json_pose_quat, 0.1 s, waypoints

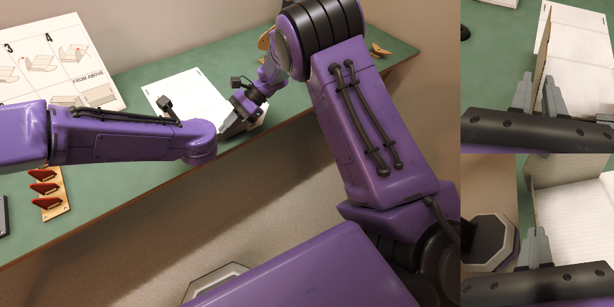R 522 -192 49, -10 76 -64, 99 13 1, 1. L 536 -53 97, 76 11 -64, 14 -99 0, 20. Camera 114 -29 579, 51 -23 -83, -41 -91 0
{"right": {"position": [0.522, -0.192, 0.049], "rotation": [0.317, -0.595, -0.683, -0.280], "gripper": 0.001}, "left": {"position": [0.536, -0.053, 0.097], "rotation": [0.030, -0.904, -0.062, -0.422], "gripper": 0.020}}

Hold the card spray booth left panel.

{"right": {"position": [0.522, -0.192, 0.047], "rotation": [0.320, -0.595, -0.683, -0.277], "gripper": 0.000}, "left": {"position": [0.535, -0.054, 0.097], "gripper": 0.000}}
